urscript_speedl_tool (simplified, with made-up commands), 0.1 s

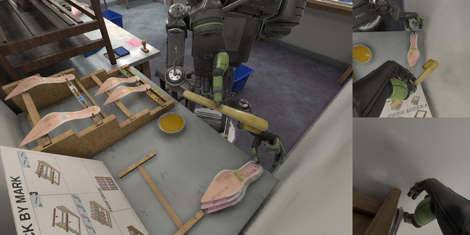R 308 556 286, -24 27 -93, 96 -10 -27, 40, tips 14 19 124, 24 74 125, 7 74 125, -10 40 66, -22 39 60. L 83 243 263, -10 37 -92, -31 -89 -32, 4, tips 16 -44 123, 23 -68 129, 4 -59 126, -13 -59 122, -28 -65 110. Base. Camera 1387, -1 75 67, 100 1 0

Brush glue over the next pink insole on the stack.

right: speedl(in_tool([0.000, 0.000, 0.000, 0.00, 0.00, 0.00]), a=5)
right: rq_move(146)
right: set_thumb([0.000, 0.000, 0.000])
right: set_index([0.000, 0.000, 0.000])
right: set_middle([0.000, 0.000, 0.000])
right: set_ring([0.000, 0.000, 0.000])
right: set_little([0.000, 0.000, 0.000])
left: speedl(in_tool([-0.023, -0.067, -0.001, 0.03, -0.34, 0.62]), a=5)
left: rq_move(255)
left: set_thumb([0.000, 0.000, 0.000])
left: set_index([0.000, 0.000, 0.000])
left: set_middle([0.000, 0.000, 0.000])
left: set_ring([0.000, 0.000, 0.000])
left: set_little([0.000, 0.000, 0.000])
set_base([0.000, 0.000, 0.00])
